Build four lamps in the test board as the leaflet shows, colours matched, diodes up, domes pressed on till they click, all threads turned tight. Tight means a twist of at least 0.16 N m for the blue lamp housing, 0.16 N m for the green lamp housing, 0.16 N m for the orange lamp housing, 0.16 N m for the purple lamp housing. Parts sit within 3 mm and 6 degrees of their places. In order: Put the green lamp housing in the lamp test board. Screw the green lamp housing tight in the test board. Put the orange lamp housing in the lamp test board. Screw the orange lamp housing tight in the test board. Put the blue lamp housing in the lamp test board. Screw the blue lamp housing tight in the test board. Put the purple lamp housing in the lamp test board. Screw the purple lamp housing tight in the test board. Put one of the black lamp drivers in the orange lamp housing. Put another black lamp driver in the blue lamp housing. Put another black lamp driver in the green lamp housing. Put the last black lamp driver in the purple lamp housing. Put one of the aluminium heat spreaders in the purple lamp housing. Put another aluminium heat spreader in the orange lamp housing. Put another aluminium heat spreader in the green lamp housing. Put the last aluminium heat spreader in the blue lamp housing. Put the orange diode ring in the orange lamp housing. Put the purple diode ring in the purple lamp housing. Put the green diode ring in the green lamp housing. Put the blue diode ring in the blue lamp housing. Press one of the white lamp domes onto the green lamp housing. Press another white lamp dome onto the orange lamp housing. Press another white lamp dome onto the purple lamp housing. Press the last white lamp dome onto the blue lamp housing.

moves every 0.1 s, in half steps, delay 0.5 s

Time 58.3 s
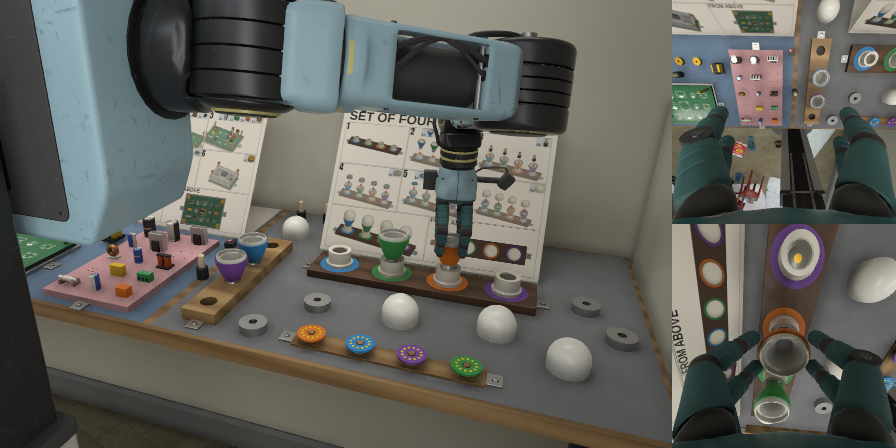C522 R551595463500600499505499400049t519468630i519533631m481533631r481467631e547521389 L435538484500600499594500467112t519566631i519434631m481434631r481566631e360497476

R498498498500364500500
R498498498500364500500
R498498498500364500500
R498498498500362500500
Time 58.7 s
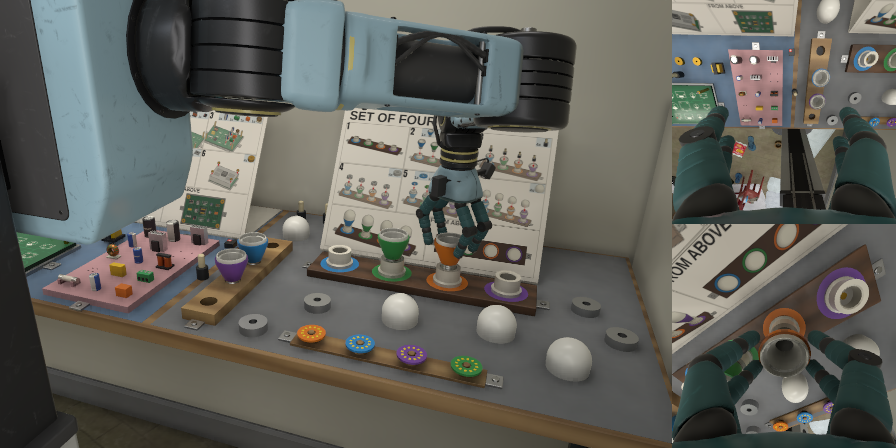C522 R551595463500600500577500436049t519468630i519533631m481533631r481467631e547520389 L435538483500600499594500467112t519566631i519434631m481434631r481566631e360497476

R498498498500362500500
R498498498500370500500e499494506
R498498498500410500500
R498498500500454500500
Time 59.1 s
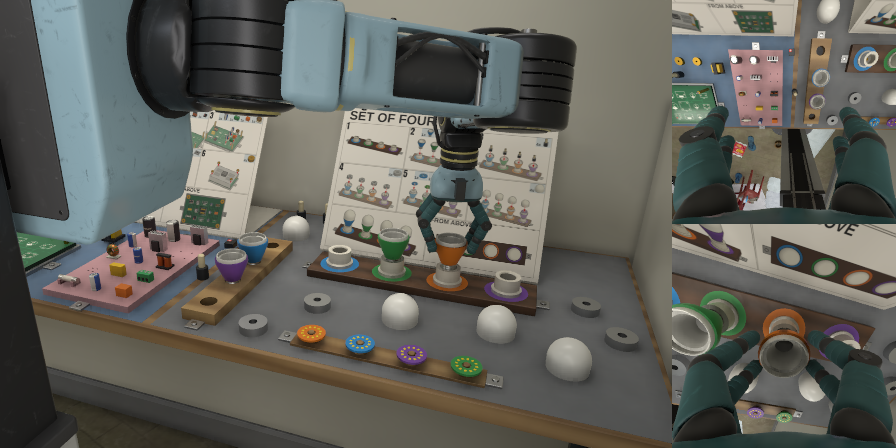C522 R551595463500600500597500523049t519468630i519533631m481533631r481467631e547520389 L435538483500600499594500467112t519566631i519434631m481434631r481566631e360497476

hold
Rt499504500i500495500m500495500r500505500
R496498498500500500500
Rt500504500
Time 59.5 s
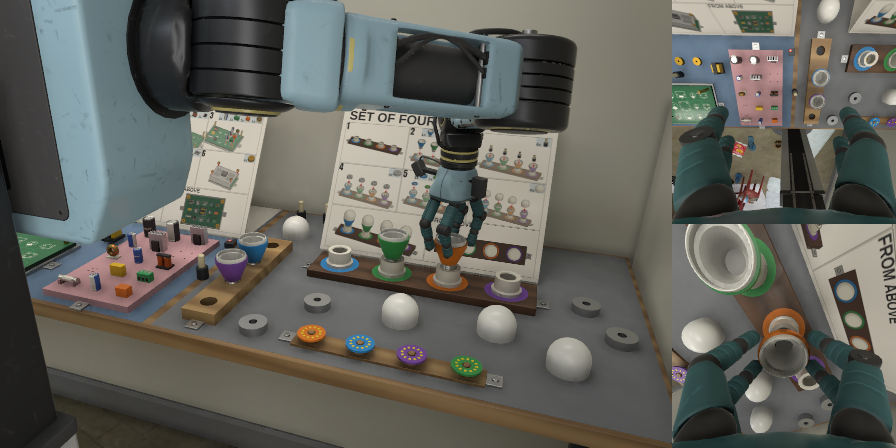C522 R551595463500600500560500580049t519468630i519533631m481533631r481467631e548519388 L435538483500600499594500467112t519566631i519434631m481434631r481566631e360497476

Rt500504500i500495500m500495500r500505500
Rt500502500
Rt500507499i500489498m500488498r500512498
Rt500512497i500481494m500480494r500519494
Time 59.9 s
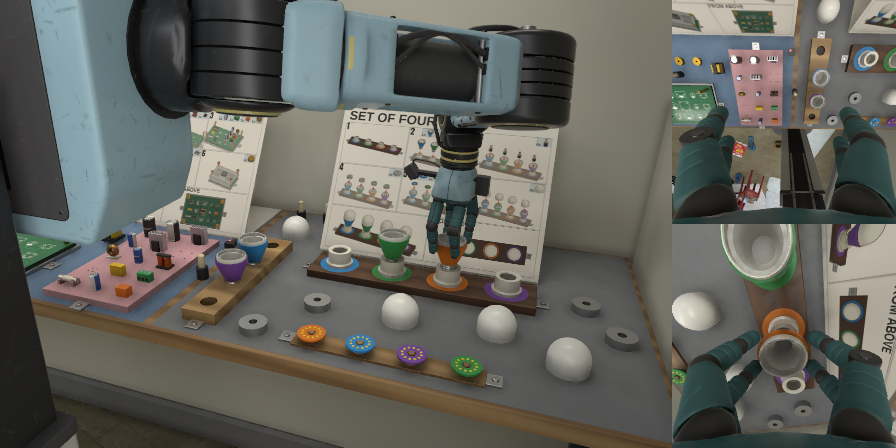C522 R551595463500600500550500587046t519469630i519531631m481531631r481469631e548519389 L435538484500600499594500467112t519566631i519434631m481434631r481566631e360497476

Rt500513496i500479493m500478493r500521493
R498498500500508500500
R498498500500546500500i500480494
R498498500500590500500t500511497r500520494
R498498498500620500500
R498498498500632500500
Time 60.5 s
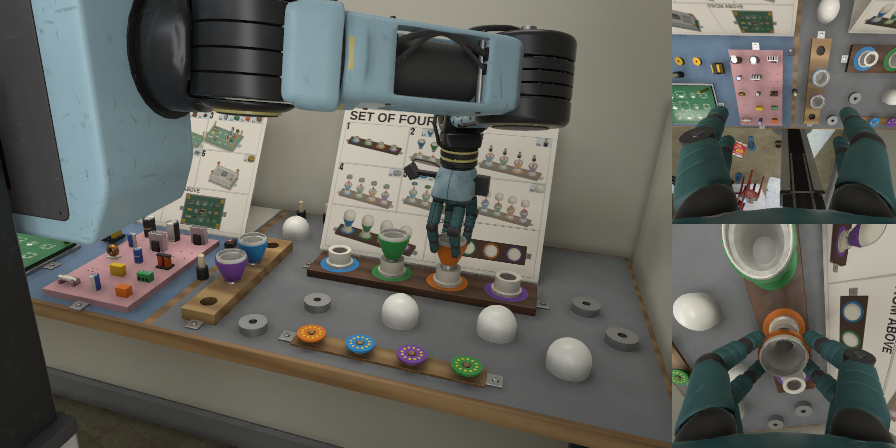C522 R551595463500600500550500587036t519474630i519526631m481527631r481473631e548519389 L435538484500600499594500467112t519566631i519434631m481434631r481566631e360497476

R498498498500636500500
R498498498500638500500
R496498498500638500500
R496498498500638498500e499496508
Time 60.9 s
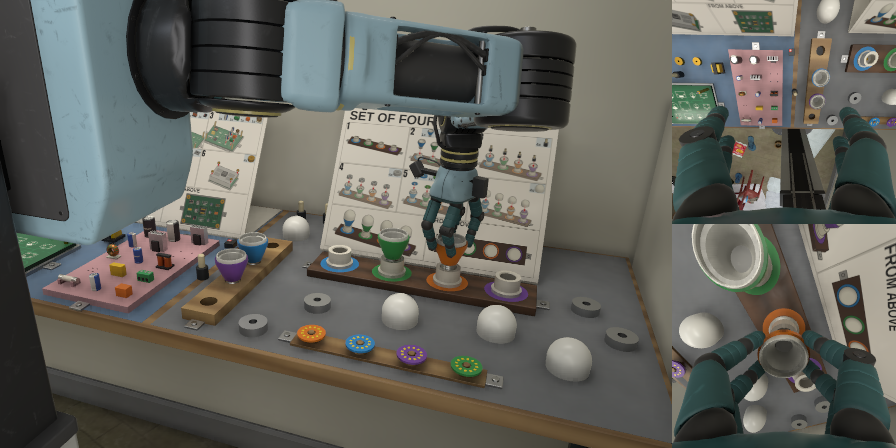C522 R551595463500600500581500559036t519474630i519526630m481527631r481473631e547520389 L435538483500600499594500467112t519566631i519434631m481434631r481566631e360497476

R496498500500638498500
R496498500500638500500
R496498500500636500500
R496498500500636500500
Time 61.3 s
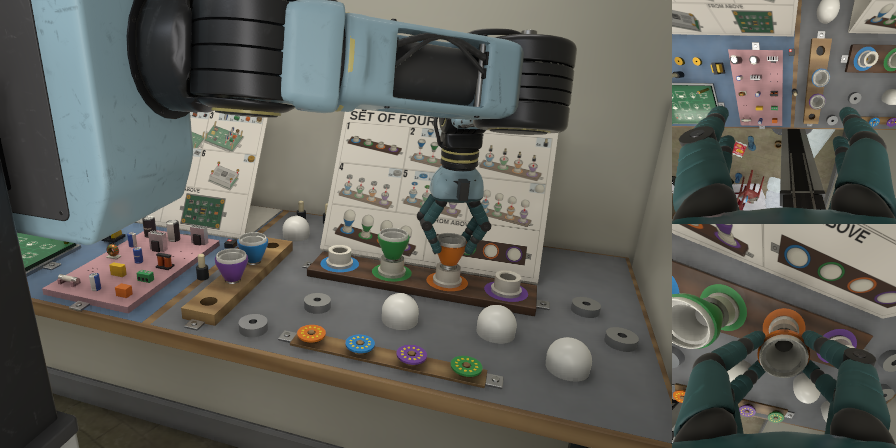C522 R551596463500600500598500480036t519474630i519526631m481527631r481473631e547520388 L435538484500600499594500467112t519566631i519434631m481434631r481566631e360497476

R496498500500636500500
R496498500500638500500
R496498500500638500500
R496498500500638498500
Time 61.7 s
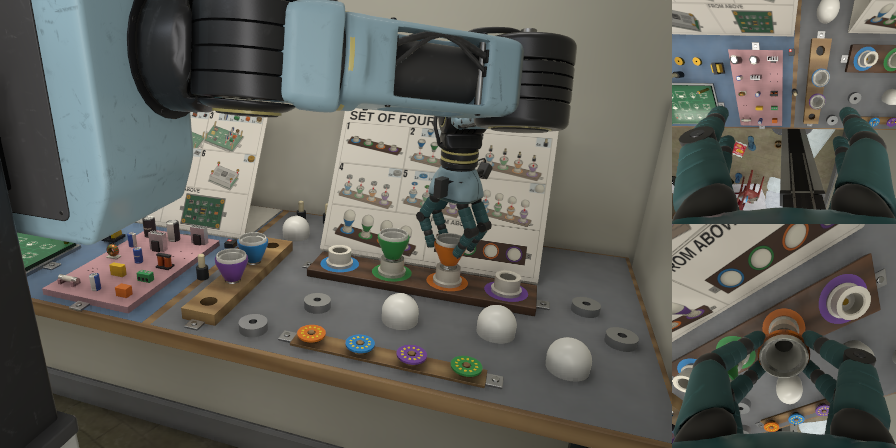C522 R551596463500600500552500414036t519474630i519526631m481527631r481473631e547520389 L435538483500600499594500467112t519566631i519434631m481434631r481566631e360497476

R496498500498636498500
R496498500500636500500e499496508
R498498500500638500500
R498498500500638500500
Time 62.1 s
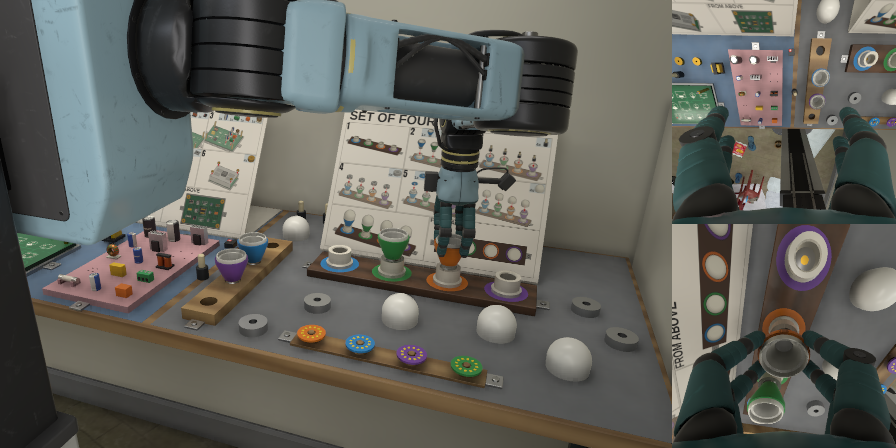C522 R551596463499600500472500404036t519474630i519526631m481527631r481473631e547521388 L435538483500600499594500467112t519566631i519434631m481434631r481566631e360497476

R498498500500638500500
R498498500500636500500
R498498500500636500500
R498498500500636500500
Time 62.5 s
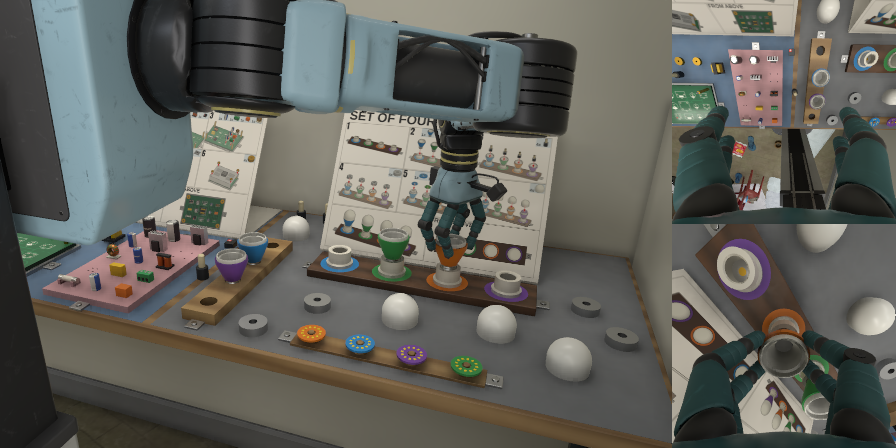C522 R551596463500600500411500455036t519474630i519526631m481527631r481473631e547521388 L435538483500600499594500467112t519566631i519434631m481434631r481566631e360497476

R498498500500638500500
R498498500500630500500t500509498i500485496m500484496r500516496
R498498500500592500500t500503500i500495499m500495499r500505499
R498496500500548500500t500499500i500501500m500501500r500499500
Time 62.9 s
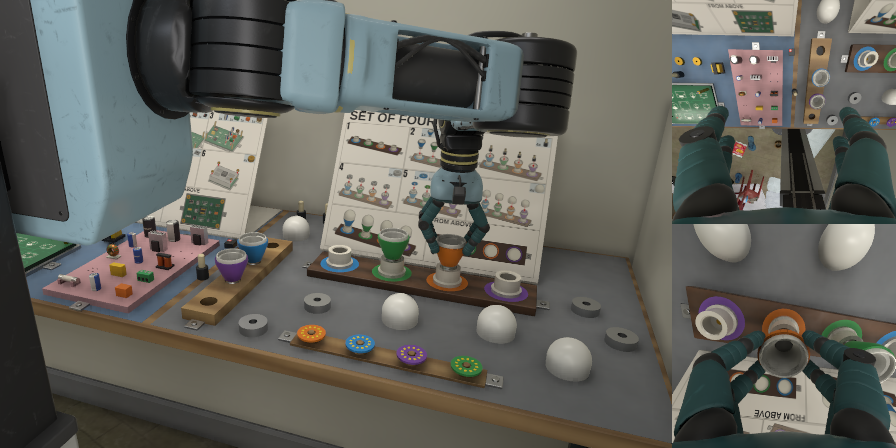C522 R551596463500600500406500535036t519474630i519526631m481527631r481473631e547521388 L435538483500600499594500467112t519566631i519434631m481434631r481566631e360497476

Rt500497500i500503500m500503500r500497500
Rt500496500i500504500m500504500r500496500
hold
hold
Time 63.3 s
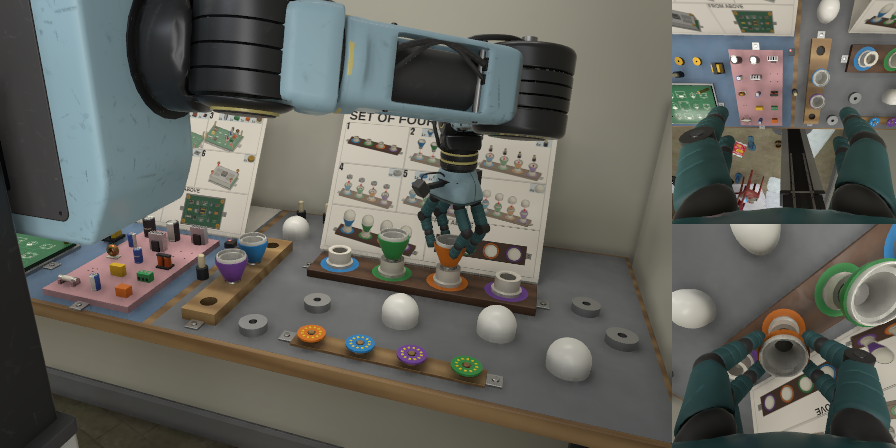C522 R551596463500600500456500590037t519473630i519526631m481527631r481473631e547522388 L435538483500600499594500467112t519566631i519434631m481434631r481566631e360497476

Ri500502500m500502500
Rt500499500i500502500m500502500r500499500
hold
Rt499498500r500499500
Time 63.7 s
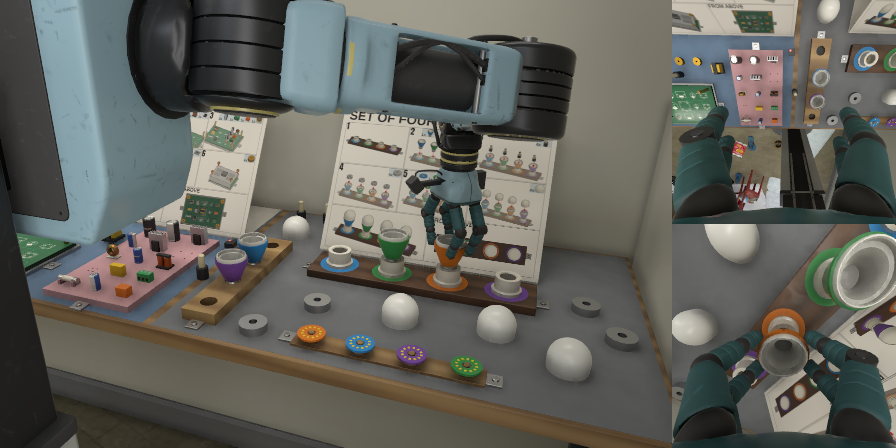C522 R551596463500600500462500593046t519469630i519531631m481531631r481468631e547522388 L435538483500600499594500467112t519566631i519434631m481434631r481566631e360497476

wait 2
Ri500501500
R498498498500492500500
R498498498500454500500
R498498498500410500500e499494506
R498498498500380500500
R496498500500368500500
R496500500500364500500
R498498500500362500500
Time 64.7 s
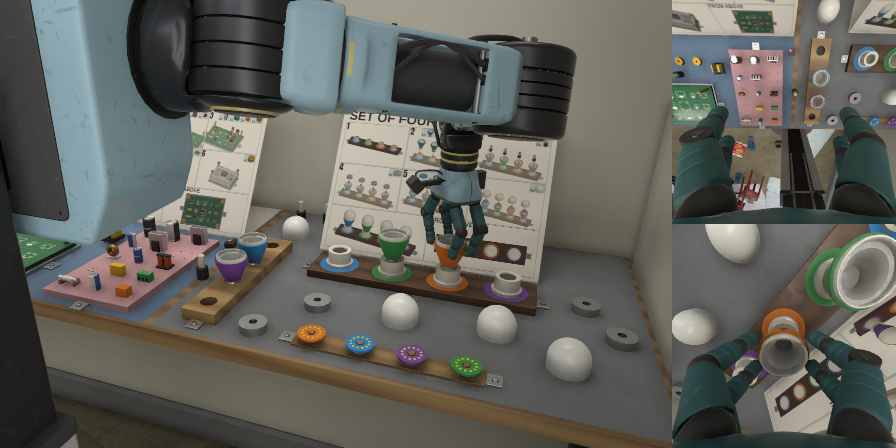C522 R551596463500600500459500591049t518467630i519532631m481532631r481467631e547522388 L435538484500600499594500467112t519566631i519434631m481434631r481566631e360497476

R498498498500362500500
R498498498500362500500
R496498498502364500500
R498498498502364500500e500494504
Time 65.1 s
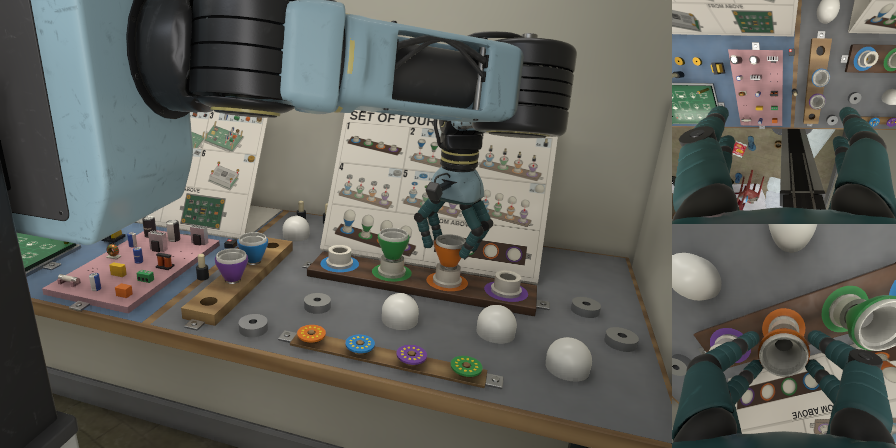C522 R551596463500600500406500534050t518467630i519533631m481533631r481467631e547521389 L435538483500600499594500467112t519566631i519434631m481434631r481566631e360497476

R498498498502364500500
R498498498500362498500
R498498500500362498500
R498498500500362500500
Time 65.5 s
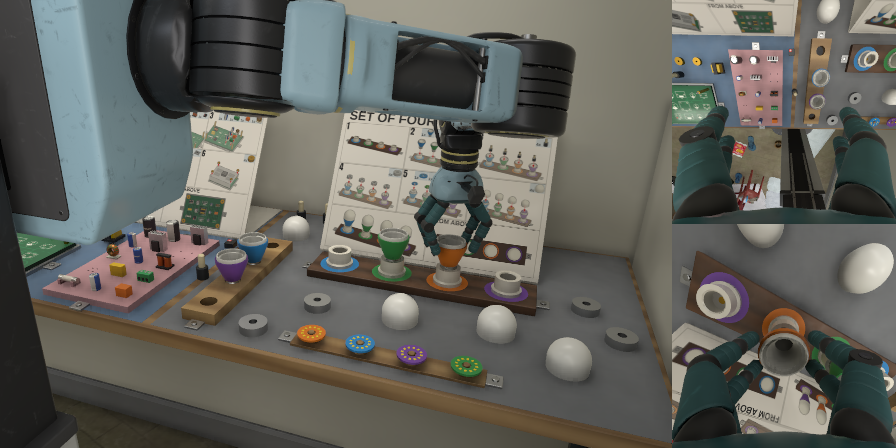C522 R551596463500600499407499463050t518467630i519533631m481533631r481467631e547521389 L435538483500600499594500467112t519566631i519434631m481434631r481566631e360497476

R498498500500364500500
R496498498500364500500
R496498498502364500500
R498498498502362500500
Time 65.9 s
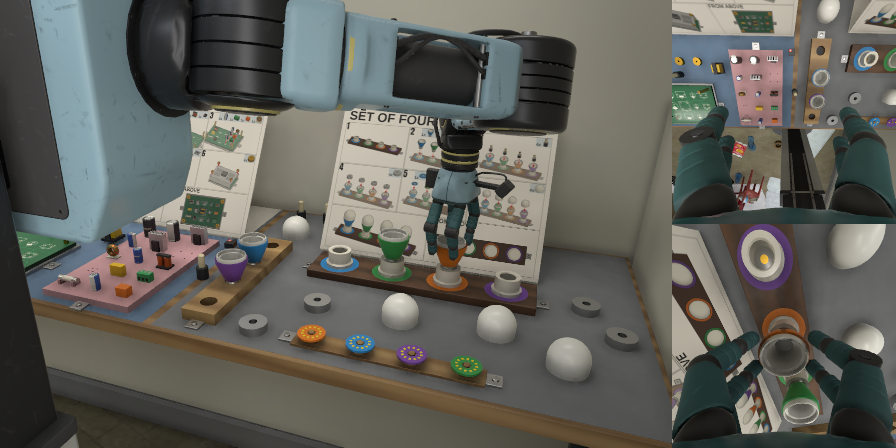C522 R551596463500600500474500403050t518467630i519533631m481533631r481467631e547521389 L435538483500600499594500467112t519566631i519434631m481434631r481566631e360497476

R498498498500362500500e499494506
R498498498500364500500
R498498498500364500500
R498498498500364500500
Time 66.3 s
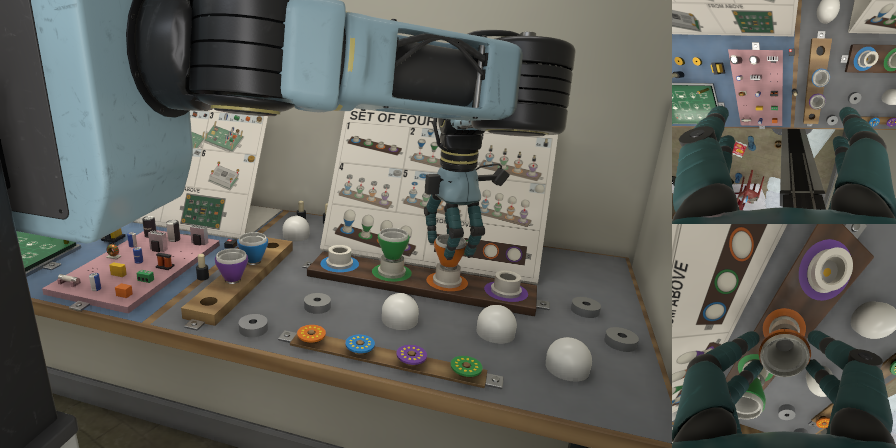C522 R551596463500600500544500410050t518467630i519533631m481533631r481467631e547521389 L435538484500600499594500467112t519566631i519434631m481434631r481566631e360497476

R498498500500362500500
R498498500500362500500
R498500498500364500500
R498498498500372500500
